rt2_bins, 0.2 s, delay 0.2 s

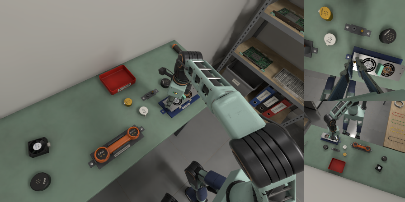R 515 -89 57, 1 0 -100, 41 -91 0, 13. Base. Camera 366 335 722, 27 -47 -84, -71 -68 15

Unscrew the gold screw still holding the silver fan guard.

0 127 126 128 128 128 37 212 128 128 128
